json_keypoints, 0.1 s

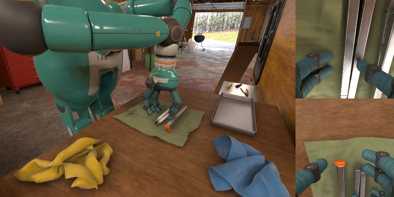R 463 -112 892, -1 0 -100, -100 -1 1, 50, tips 0 -34 146, 12 33 147, -12 33 147. L 413 28 826, 8 -1 -100, 100 1 8, 34, tips 0 26 145, 12 -25 147, -12 -25 147. Base. Camera 655 -511 1138, -47 78 -41, 85 53 3
{"right": {"points": [464.7, -111.4, 1011.6, 498.1, -111.3, 891.2, 428.2, -111.7, 892.1], "thumb": [0.0, -34.1, 145.7], "index": [11.5, 32.7, 146.9], "middle": [-11.5, 33.2, 147.2]}, "left": {"points": [403.3, 29.4, 945.9, 440.4, 28.7, 828.6, 386.6, 28.2, 824.0], "thumb": [0.0, 26.0, 144.8], "index": [11.5, -24.9, 147.0], "middle": [-11.5, -25.1, 147.1]}, "base": [0.0, 0.0, 0.000]}

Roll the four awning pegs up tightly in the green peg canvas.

{"right": {"points": [464.7, -111.4, 1011.8, 498.1, -111.3, 891.4, 428.2, -111.7, 892.3], "thumb": [0.0, -33.7, 145.7], "index": [11.5, 32.8, 146.8], "middle": [-11.5, 33.3, 147.2]}, "left": {"points": [402.1, 36.4, 949.9, 438.0, 35.7, 832.4, 384.9, 35.2, 828.2], "thumb": [0.0, 25.2, 145.8], "index": [11.5, -24.5, 147.0], "middle": [-11.5, -25.3, 147.1]}}
